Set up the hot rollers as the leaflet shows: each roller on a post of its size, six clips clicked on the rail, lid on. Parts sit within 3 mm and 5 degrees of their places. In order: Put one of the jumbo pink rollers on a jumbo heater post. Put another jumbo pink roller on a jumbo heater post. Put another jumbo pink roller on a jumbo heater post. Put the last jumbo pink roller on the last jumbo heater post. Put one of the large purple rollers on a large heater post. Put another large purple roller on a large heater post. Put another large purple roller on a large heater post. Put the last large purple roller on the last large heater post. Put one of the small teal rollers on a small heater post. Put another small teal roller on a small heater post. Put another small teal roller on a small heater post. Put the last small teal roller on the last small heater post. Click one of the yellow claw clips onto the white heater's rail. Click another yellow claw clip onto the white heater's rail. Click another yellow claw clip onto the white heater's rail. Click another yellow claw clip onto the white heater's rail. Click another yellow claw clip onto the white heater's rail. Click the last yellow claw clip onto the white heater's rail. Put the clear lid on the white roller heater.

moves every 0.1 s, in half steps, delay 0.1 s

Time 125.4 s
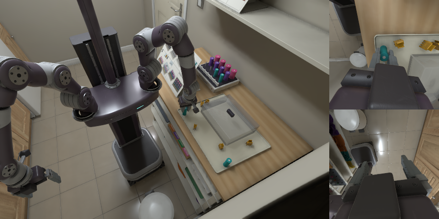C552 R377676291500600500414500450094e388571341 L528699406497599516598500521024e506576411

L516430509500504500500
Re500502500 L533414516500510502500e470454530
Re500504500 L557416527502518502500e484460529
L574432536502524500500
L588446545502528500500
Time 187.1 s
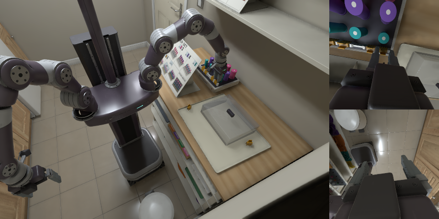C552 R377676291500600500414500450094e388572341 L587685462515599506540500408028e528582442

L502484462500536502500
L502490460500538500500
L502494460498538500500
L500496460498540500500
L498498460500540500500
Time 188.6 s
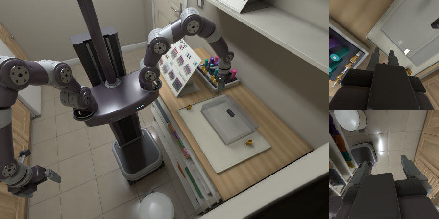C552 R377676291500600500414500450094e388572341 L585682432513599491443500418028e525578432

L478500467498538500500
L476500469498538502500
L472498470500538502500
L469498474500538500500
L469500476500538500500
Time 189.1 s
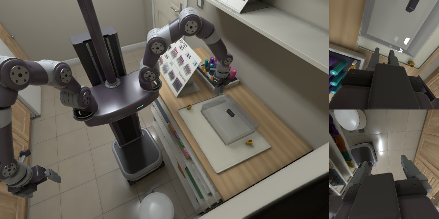C552 R377676291500600500414500450094e388572341 L578682422508599487416500446028e522577428

L467500478500538500500
L465500480500538500500
L461500484500540502500
L461500486500538502500
L461502490498538500500
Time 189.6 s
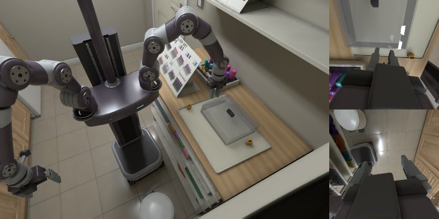C552 R377676291500600500414500450094e388572341 L569682417503599485402500479028e519575426

L462502492498538500500
L460504494500540500500
L460504494500538500500
L460504496500538502500
L458504500500538502500
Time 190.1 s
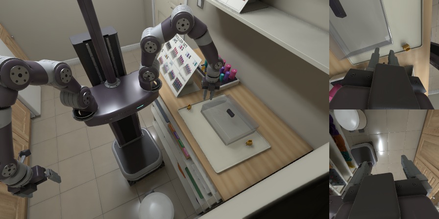C552 R377676291500600500414500450094e388572341 L559683414498599484401500514028e515573426

L458506502500538500500
L460508502500538500500
L460510504500540500500
L462512504500538500500
L460516504500538502500
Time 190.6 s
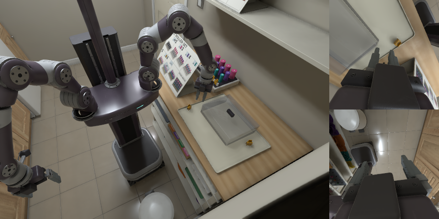C552 R377676291500600500414500450094e388572341 L549686415493599486412501548028e511573425

L462520506500538502500
L461528508500536500500
L465532508500534500500
L476532505502524500500
L486528503502512500500
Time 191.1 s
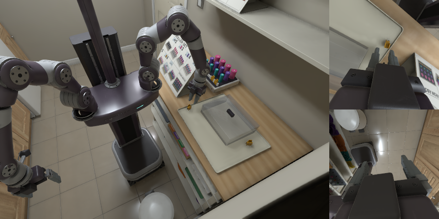C552 R377676291500600500414500450094e388572341 L539693416488599489433500574028e512575425

L494518502500504500500
L500508502
L500502502
hold
hold
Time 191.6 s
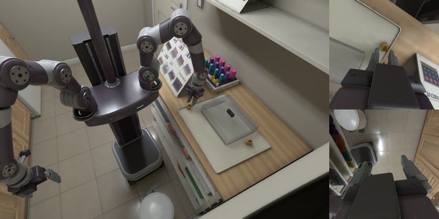C552 R377676291500600500414500450094e388572341 L538696416488599490435500576028e514577425

L498512500
L498524500
L500530500
L500526500
L500516500
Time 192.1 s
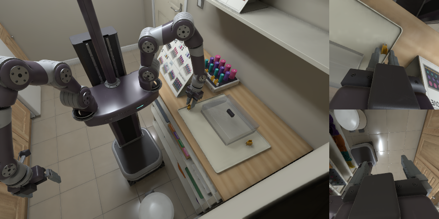C552 R377676291500600500414500450094e388572341 L538702416488599490435500576028e518581424

hold
hold
L500498502500502500472
hold
L500500502
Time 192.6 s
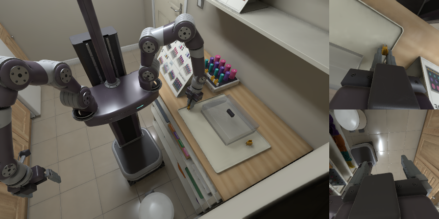C552 R377676291500600500414500450094e388572341 L538703416487599490436500577017e519581424

hold
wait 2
L500480502
L504456502500498500500
L520432505500490500500
L542418508500482500500
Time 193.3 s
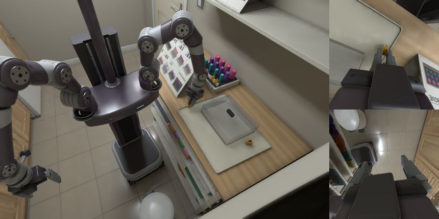C552 R377676291500600500414500450094e388572341 L540695416489599490433500574017e514576425

L565422518500472500500
L583438525500464502500
L590458531500462502500
L592470537500462500500
L585476547500460498500
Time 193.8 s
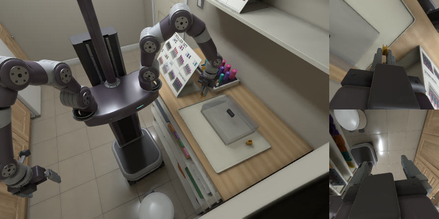C552 R377676291500600500414500450094e388572341 L560680423491599486414499551017e516574429

L579480555500460498500
L570486564500460498500
L562490572502460500500
L551490581502460500500
L539492586502462498500
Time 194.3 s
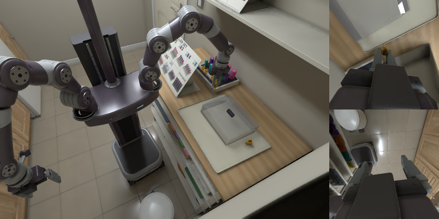C552 R377676291500600500414500450094e388572341 L577677438496599484402499521017e524578435

L523496591500462498500
L513498593500460498500
L503500594502460500500
L494500596502460500500
L486506595502462500500
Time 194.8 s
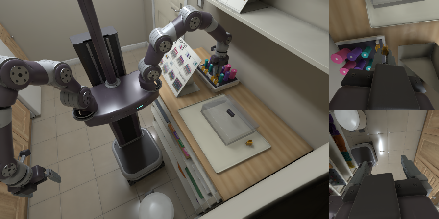C552 R377676291500600500414500450094e388572341 L581676464502599484402499482017e526582449

L481512591502462500500
L480522575502468500500
L483528553502478498500
L490526529500486500500
L495518514
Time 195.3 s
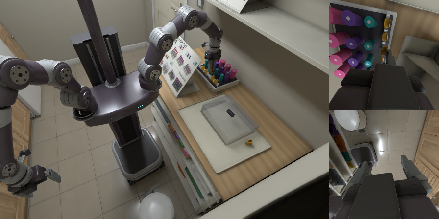C552 R377676292500600500414500450094e388572341 L577681481506599485409500459017e525585457

L498510504
L498506500
L498502500
hold
hold
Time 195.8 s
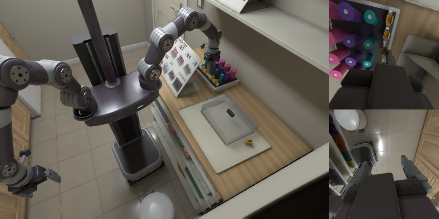C552 R377676291500600500414500450094e388572341 L577683482506599485409499458017e526587459

hold
L500506500
L500516500
L500522500
L498524500
L498528500
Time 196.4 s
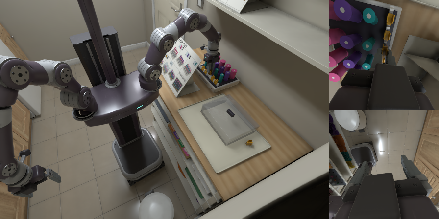C552 R377676292500600500414500450094e388572341 L577688482506599485409499458017e527589460

L498530500
L500528500
L500522498
L498518498
hold
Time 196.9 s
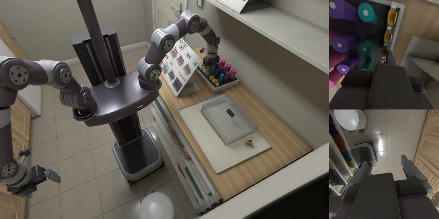C552 R376676291500600500414500450094e388572341 L577692482507599486409500458017e528592461

hold
L498516498500500502500
hold
hold
L498504498
L498496500
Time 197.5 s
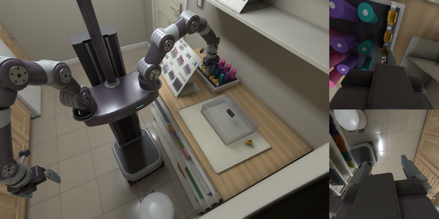C552 R376676291500600500414500450094e388572341 L577692482507599486409501458017e528592461

L498494500
hold
hold
L498494500500500500512
hold
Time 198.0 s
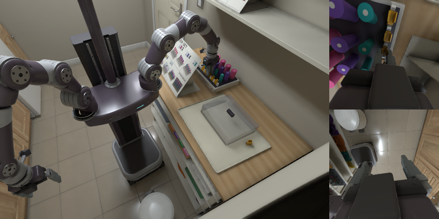C552 R377676292500600500414500450094e388572341 L577692482507599486409500458017e528591460

hold
L498498498
L498488498
L498470500
L500450496
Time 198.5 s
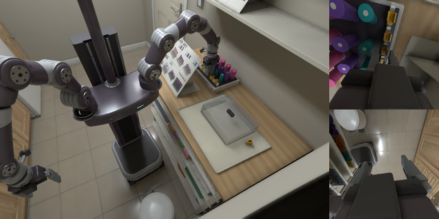C552 R377676292500600500414500450094e388572341 L577690482506599486409500458029e527590460

L503434486500496500500
L508440462498490500496
L518460429498484500500
L526482405496478500500
L530494398496476498500
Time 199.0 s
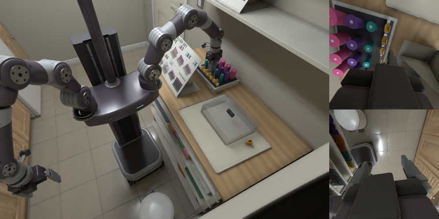C552 R377676292500600500414500450094e388572341 L580678472508599486413500450025e524582451

L530498394496476498500
L528500393496476498500
L528498393496474498500
L530498394496474498500
L530498396496476496500
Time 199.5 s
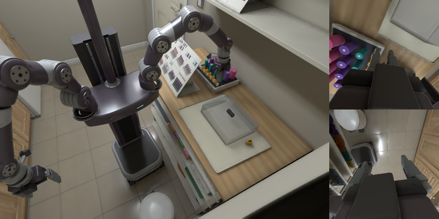C552 R377676291500600500414500450094e388572341 L588677444513598487427500432025e526580438

L530500396496476496500
L530498396494474496500
L530498396494474496500
L530498394496474496500
L528498395496476498500
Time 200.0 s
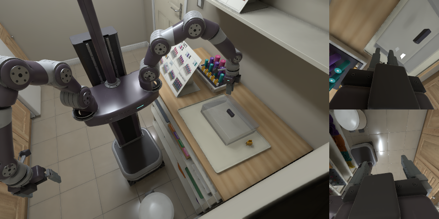C552 R377676291500600500414500450094e388572341 L596677417519597488445500417025e529581424

L530498396496476498500
L530500396496474496500
L530500396498474496500
L530500396498476496500
L530504396496476496500
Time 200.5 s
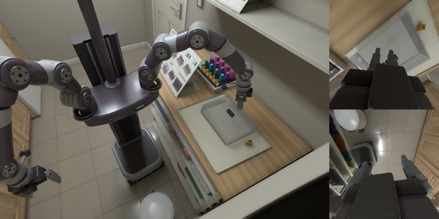C552 R377676291500600500414500450094e388572341 L604677389523597492465501406025e534587409

L528508397496474496500
L530514400496476496500
L530522400498476494500
L527534407498478494500
L523548419498480496500
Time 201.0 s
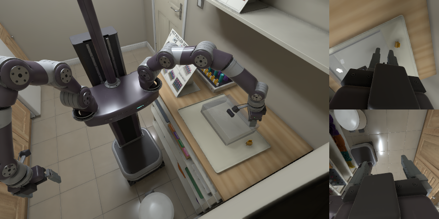C552 R377676291500600500414500450094e388572341 L612681362527596497487501401025e539602393

L515550441498486498500
L510542471498492498500
L505528490
L500514498
L498506500
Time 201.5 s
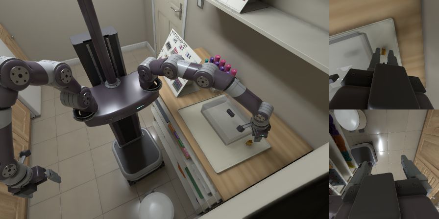C552 R377676291500600500414500450094e388572341 L615692352529596499496500400025e542615387

hold
hold
hold
hold
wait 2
L498496504
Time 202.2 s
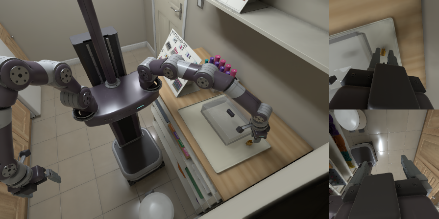C552 R377676291500600500414500450094e388572341 L615692352529596499496500400025e542615387

hold
hold
hold
L492502504500502500506
L486510503500506500500
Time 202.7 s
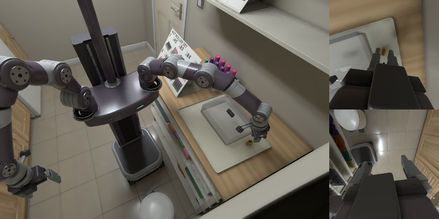C552 R377676291500600500414500450094e388572341 L615692352529596499496500400025e542614387

L486528503
L492544502
L496546502
L500532500
L500514502
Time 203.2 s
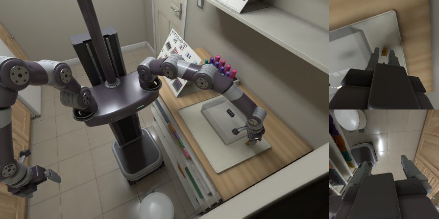C552 R377676291500600500414500450094e388572341 L613701352529596498493500400031e542618387

L498502502
hold
L498498502500502498470
hold
L500500500500500500500
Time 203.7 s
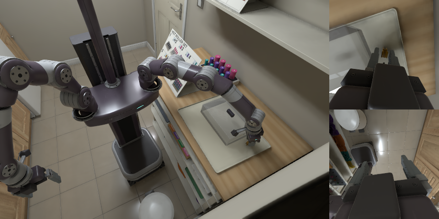C552 R377676291500600500414500450094e388572341 L613703352529596498492500400017e542618387

hold
hold
hold
L498480502
L498456504
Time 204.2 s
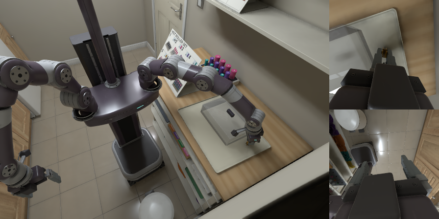C552 R377676291500600500414500450094e388572341 L613703352529596498493500400017e542617387

L495424510500498500500
L491406520500494500500
L488400537500486500500
L483406559500478502500
L477428579500470502500
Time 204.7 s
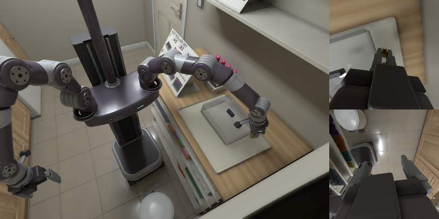C552 R377676291500600500414500450094e388572341 L612684356530595499497500400017e539604390

L473446593502466502500
L470468600502462502500
L468482604502460502500
L468492604500460502500
L468496604500462500500
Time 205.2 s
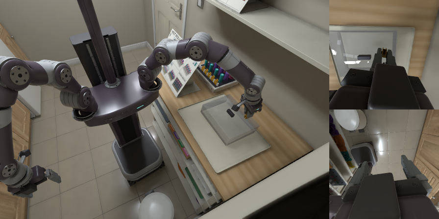C552 R377676291500600500414500450094e388572341 L604672382528596508531499405017e530585404

L468500602502462500500
L468500606502460502500
L468500604502460502500
L468500604502460500500
L468498604502460500500
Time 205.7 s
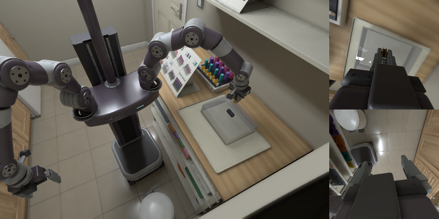C552 R377676291500600500414500450094e388572341 L597672408524596517561499421017e525579415

L468498604500462500500
L468498602500462500500
L466500602500460502500
L466500604502460502500
L468498602502462500500
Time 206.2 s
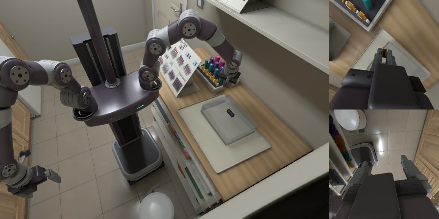C552 R377676291500600500414500450094e388572341 L588672434516596524584499446017e522576425

L466498600502462500500
L466498600502460500500
L466500602502460500500
L466500602502460500500
L466498602500462500500
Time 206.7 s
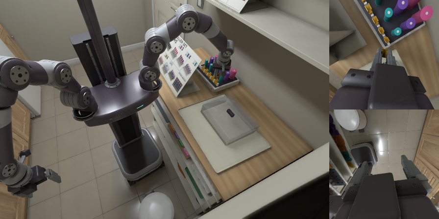C552 R377676291500600500414500450094e388572341 L581671458508596528597499475017e521576433

L468498600500462500500
L468500600502462502500
L466500600502460502500
L466498600502460500500
L466500598502462500500
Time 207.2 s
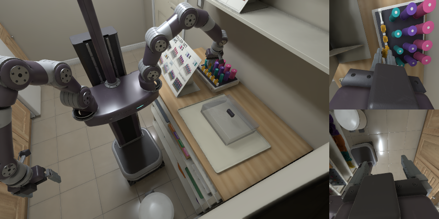C552 R377676291500600500414500450094e388572341 L573672484497596528600500509017e521578445

L468510596502462500500
L471522592502464500500
L478538569502474500500
L486548539502486500500
L493540518502492500500
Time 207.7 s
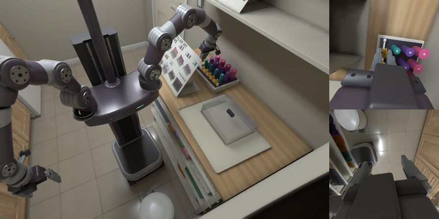C552 R377676292500600500414500450094e388572341 L565677507488596526592501540017e524586459

L498524506
L498512502
L498506500
hold
hold
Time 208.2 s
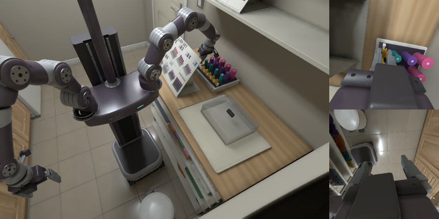C552 R377676292500600500414500450094e388572341 L565683509487596526591500542017e525588460

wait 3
L498500498
hold
L498498498
hold
hold
L500506496
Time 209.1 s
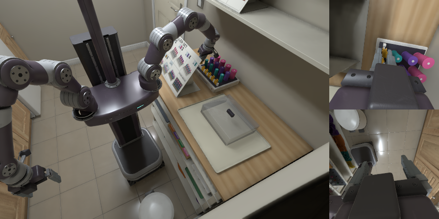C552 R377676292500600500414500450094e388572341 L565683509487596526591500542017e525588460

L500514494500502500500
L500522494
L500526498
L500530500500500498500
L498532500
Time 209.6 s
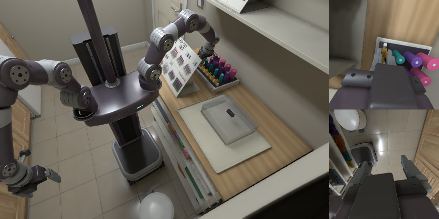C552 R377676292500600500414500450094e388572341 L565689508488596526591500542017e527591461

L498528500
L498524502
L498518500
L498518500
hold
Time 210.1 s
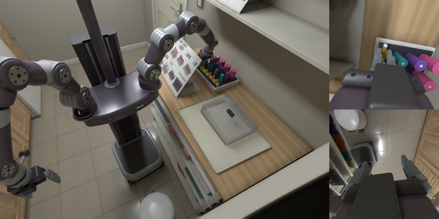C552 R376676291500600500414500450094e388572341 L565692508489596527591499542017e528593462

hold
L498506498
L498496498
L498494498
hold
hold
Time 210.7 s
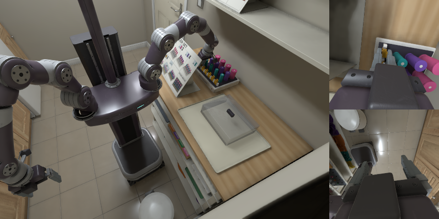C552 R377676292500600500414499450094e388572341 L565692508488596527591500542017e527593462

L498494498500500500512
hold
hold
hold
L500496498
L500478498
